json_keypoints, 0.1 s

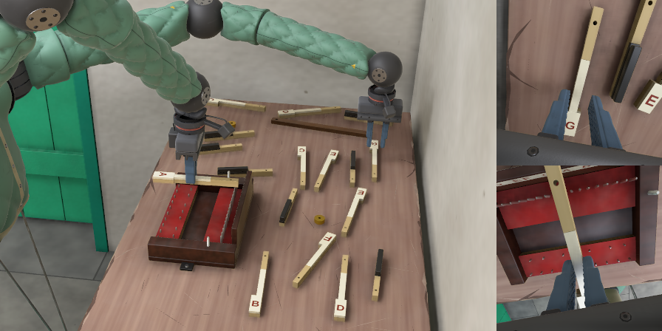R 588 58 142, -1 0 -100, 4 -100 0, 11. L 1008 413 60, 0 0 -100, -100 1 0, 24. Base. Camera 892 -1284 1024, -11 84 -53, 99 13 1
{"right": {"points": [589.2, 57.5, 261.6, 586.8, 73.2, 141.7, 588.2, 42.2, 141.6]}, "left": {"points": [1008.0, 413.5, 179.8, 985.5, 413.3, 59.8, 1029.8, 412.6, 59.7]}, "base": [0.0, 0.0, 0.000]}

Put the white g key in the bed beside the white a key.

{"right": {"points": [583.3, 55.7, 256.2, 581.8, 69.0, 136.2, 582.1, 42.6, 136.2]}, "left": {"points": [1007.6, 414.6, 179.8, 985.2, 414.3, 59.9, 1029.5, 413.6, 59.8]}, "base": [0.0, -0.1, 0.000]}
